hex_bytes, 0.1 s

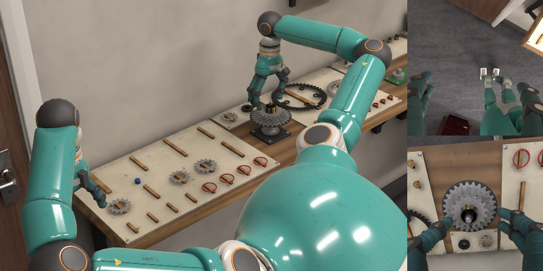R 144 946 1681, -2 100 0, -80 -2 -60, 69, tips 0 -43 146, 12 43 147, -12 43 147. L -280 808 980, 0 100 0, 50 0 87, 126, tips 0 75 145, 12 -74 147, -12 -74 147. Base. Camera 1913, -3 53 85, 100 5 0

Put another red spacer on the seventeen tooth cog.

8678F47E87FF7FA87C9C48008298018007E78008007CA800800800800800800800000800800800800800800800800800800800800
